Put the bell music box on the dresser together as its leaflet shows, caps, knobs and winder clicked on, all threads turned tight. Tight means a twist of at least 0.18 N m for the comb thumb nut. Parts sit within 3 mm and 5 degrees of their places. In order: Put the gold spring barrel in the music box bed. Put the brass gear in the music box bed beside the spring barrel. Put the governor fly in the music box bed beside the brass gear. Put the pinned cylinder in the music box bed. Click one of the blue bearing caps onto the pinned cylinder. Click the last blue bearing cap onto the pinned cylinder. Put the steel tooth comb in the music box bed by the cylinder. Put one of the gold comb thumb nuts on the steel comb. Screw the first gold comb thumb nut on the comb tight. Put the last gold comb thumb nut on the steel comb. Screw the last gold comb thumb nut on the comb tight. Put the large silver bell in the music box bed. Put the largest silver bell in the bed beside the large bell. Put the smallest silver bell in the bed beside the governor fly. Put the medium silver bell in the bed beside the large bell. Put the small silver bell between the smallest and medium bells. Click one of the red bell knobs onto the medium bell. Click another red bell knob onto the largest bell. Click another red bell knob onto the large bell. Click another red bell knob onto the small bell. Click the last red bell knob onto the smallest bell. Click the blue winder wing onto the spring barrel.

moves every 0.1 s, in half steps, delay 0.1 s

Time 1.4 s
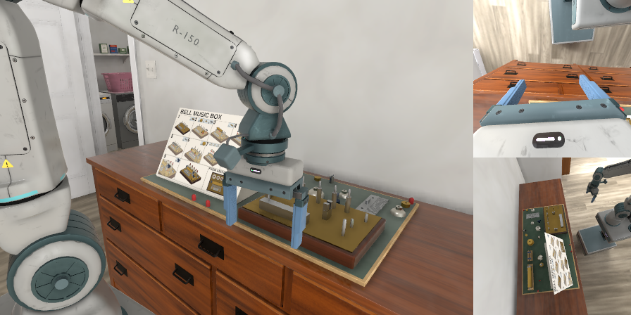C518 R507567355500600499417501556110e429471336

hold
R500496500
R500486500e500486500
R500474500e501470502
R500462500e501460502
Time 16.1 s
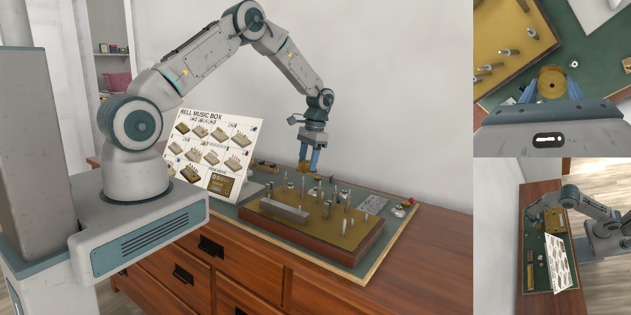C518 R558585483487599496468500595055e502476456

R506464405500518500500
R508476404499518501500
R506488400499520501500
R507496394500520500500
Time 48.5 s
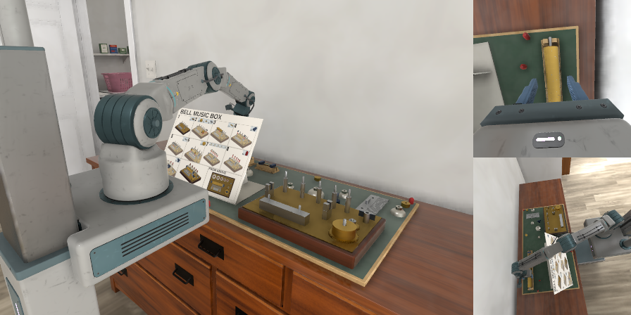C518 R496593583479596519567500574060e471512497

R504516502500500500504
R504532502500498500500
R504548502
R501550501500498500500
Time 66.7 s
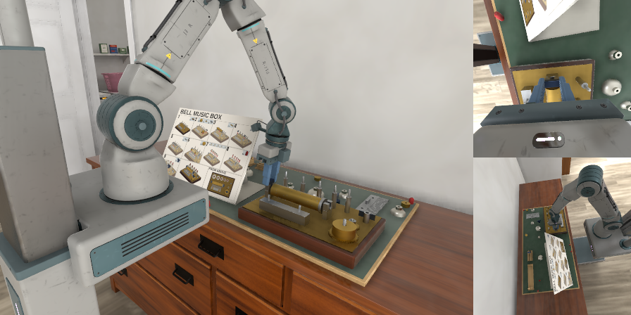C518 R523589462489599510568500573029e486455444

R501498499500500500521
hold
hold
hold
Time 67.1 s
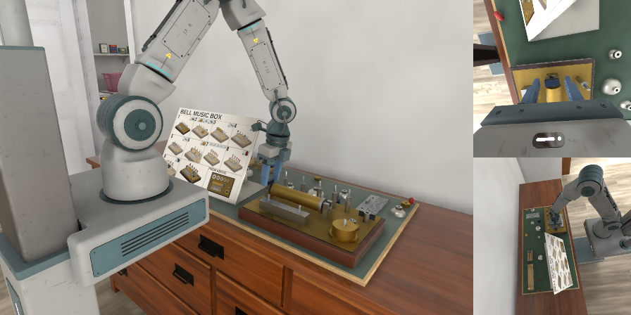C518 R523589461489599510568500573050e486455444

R500490500
R499474499
R503460503
R508454512
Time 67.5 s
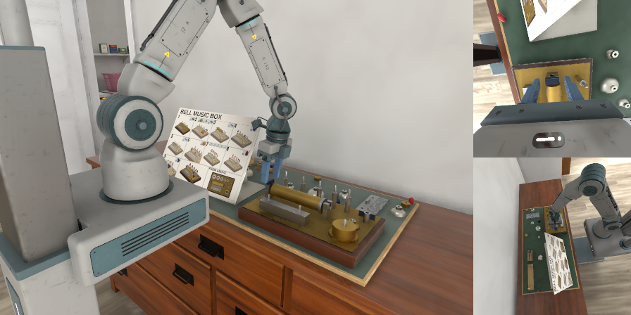C518 R523585461489599510568500573050e485453443

R523460525499500499500
R542474546497500497500
R553488565
R558494579497500497500
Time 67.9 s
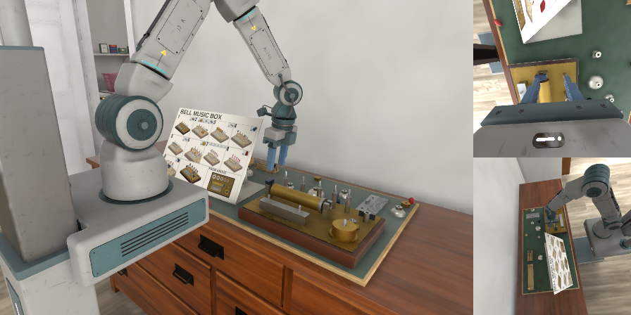C518 R530578469491599509568500573050e481451444

R558498585497500497500
R549500590497500497500
R541508593496500496500
R534520594
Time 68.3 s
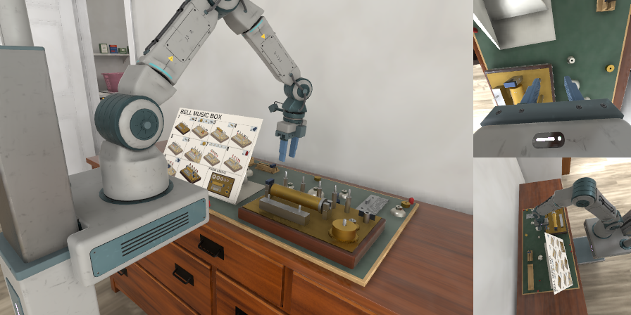C518 R542578487492600506568501573050e485460455

R522528596499500496500
R515528600497500494500
R503528602
R492528602497500497500
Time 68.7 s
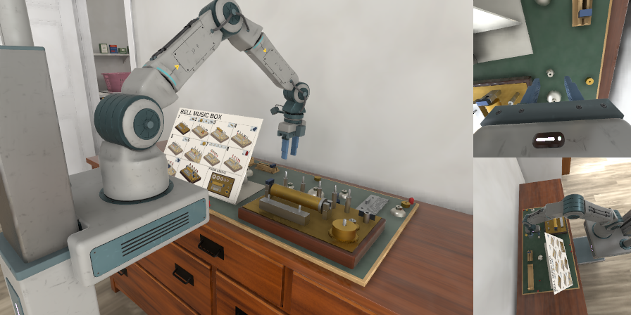C518 R546583508496600504568500573050e487472468

R485528600497500497500
R478528598499500496500
R471528593499500496500
R466528588499500496500
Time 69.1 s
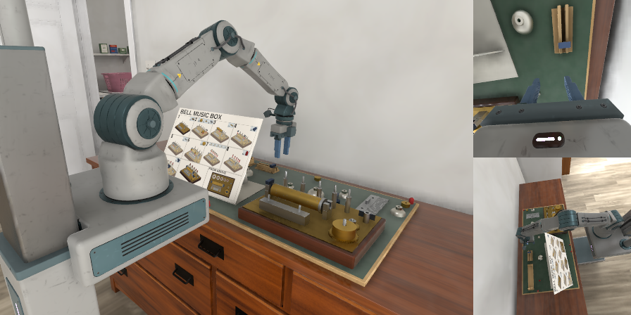C518 R543590530498600501568500573050e485485480

R467530573497500497500
R475534553
R484532530
R495524513501500499500
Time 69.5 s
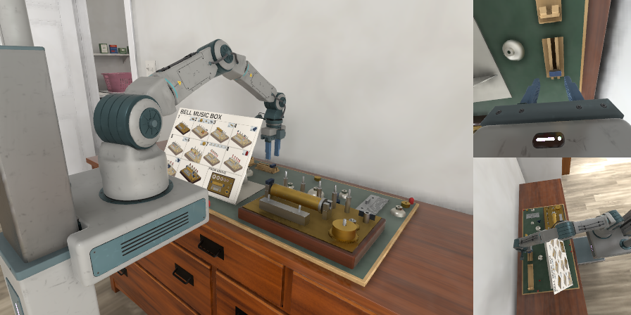C518 R536597544499600500568501573050e481497488

R500514503
hold
hold
hold
hold
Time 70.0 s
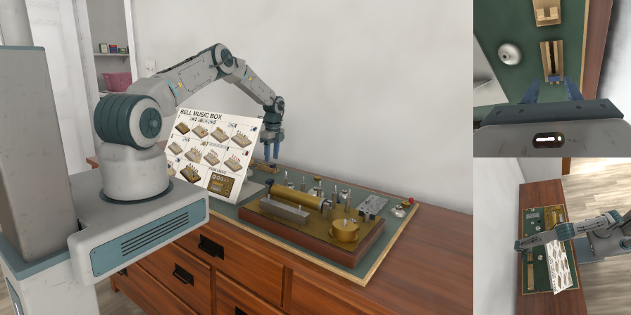C518 R536599545500600500568500573050e481500489

R507516499
R513530499
R511534498
R506528500
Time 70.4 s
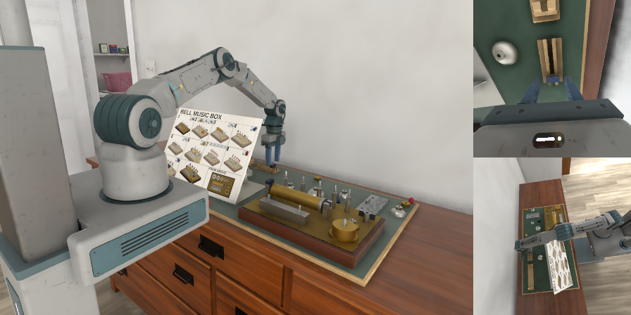C518 R538603545500600500568500573050e482502489

R500516500
R500506500
hold
hold
R497500503
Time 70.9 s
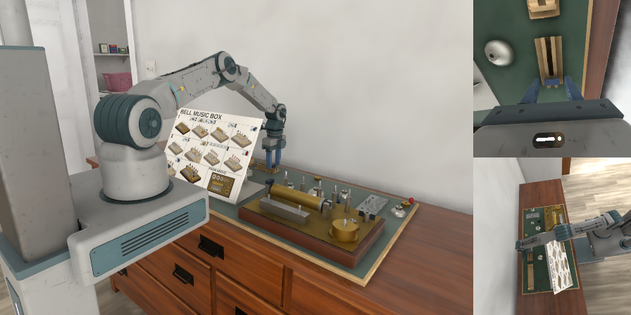C518 R538606545500600500568500573050e483505489

R496498504
hold
hold
hold
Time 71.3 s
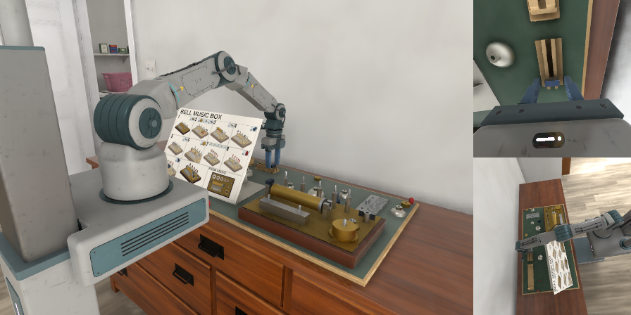C518 R537606545500600500568500573050e483505490

R500500500500500500460
R500500500500500500460
R500500500500500500460
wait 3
R500500500500500500490
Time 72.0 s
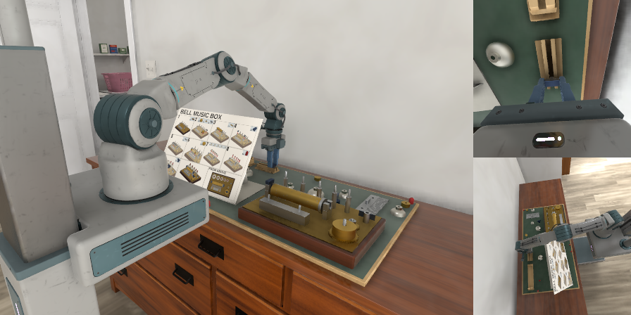C518 R538606545500600500568500573029e483505490

R500500500500500500490
R500498500500500500490
R500482500
R500464497
R502454485
R506452468
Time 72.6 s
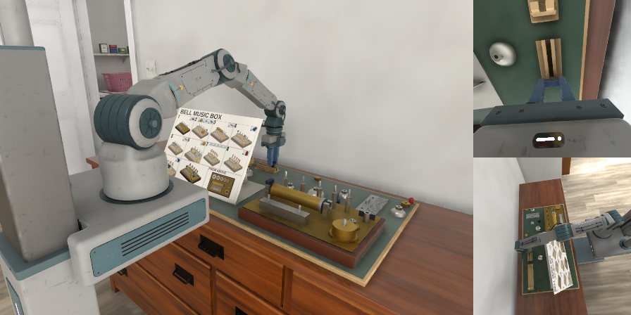C518 R538602545500600500568500573029e482503489

R513460443
R517470417
R519476402
R519476396
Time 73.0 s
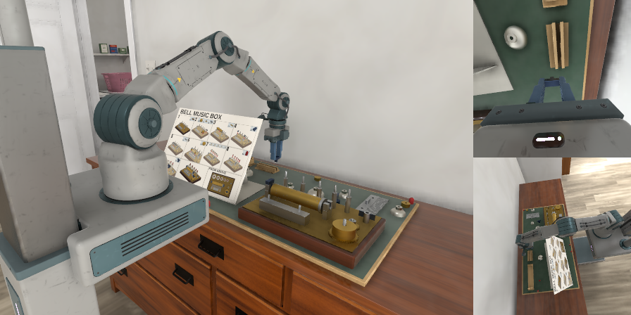C518 R540594534500600500568499573029e482490484

R521476395
R521476395
R519476393
R519476393
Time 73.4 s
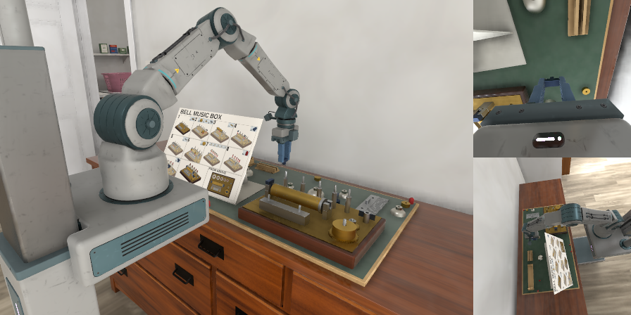C518 R544589511500600501568500573029e484476473

R521474395
R519474396
R519476396
R521476395
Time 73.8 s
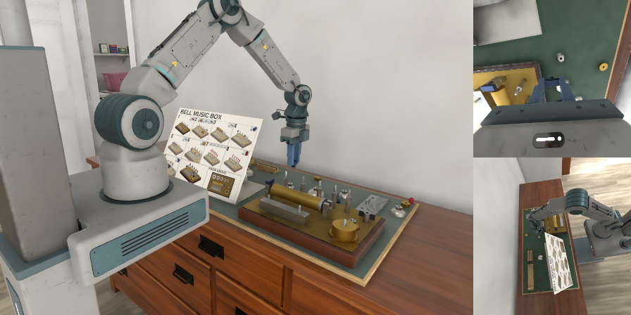C518 R548583488500600501568500573029e487466462

R521476395
R521480395
R521486395
R521494395
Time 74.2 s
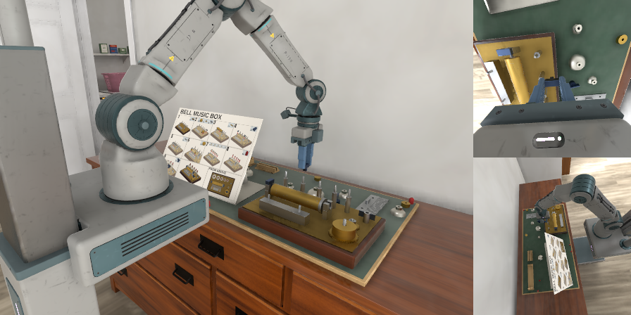C518 R552578465500600500568500573029e489460450

R521498392
R521498395499498499500
R517500403
R515508416
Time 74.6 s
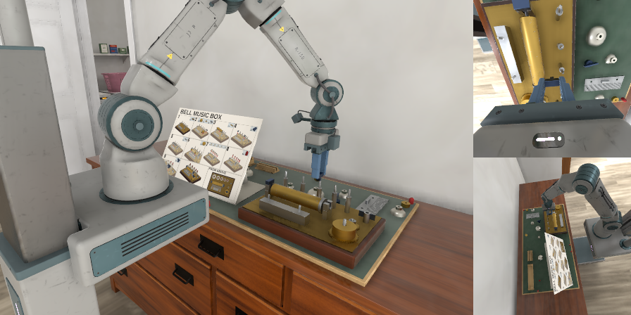C518 R557577442500600500567500574029e493457439

R511526441
R507540466
R502534487
R500522497
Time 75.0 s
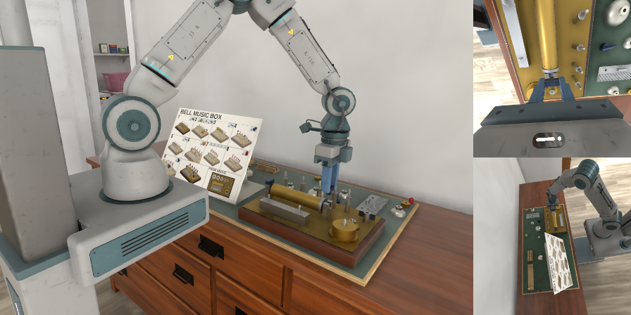C518 R559582429500600500567500574029e498459434

R500510500
hold
hold
hold
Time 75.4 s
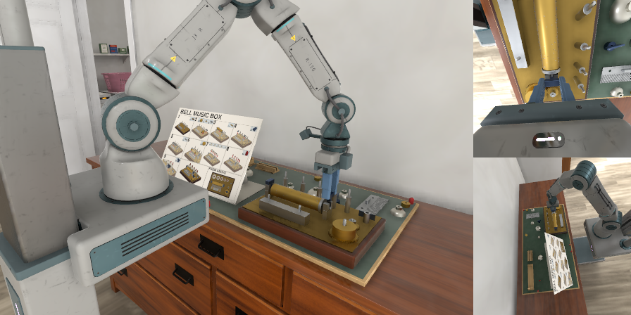C518 R559585428500600500567500574029e500461434

hold
R500500500
R499502499
R499506499
R497510500
R500512500
R500512500
